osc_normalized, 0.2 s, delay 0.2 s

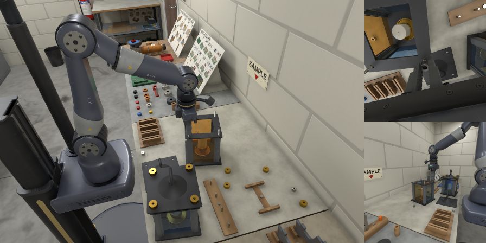R 417 -13 1050, 0 0 -100, -5 -100 0, 15. Base. Camera 257 -685 1652, 16 76 -63, 97 -24 -5

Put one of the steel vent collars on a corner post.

[-0.001, -0.005, -0.027, 0.000, 0.000, 0.000, 1.00, 0.000, 0.000, 0.000]
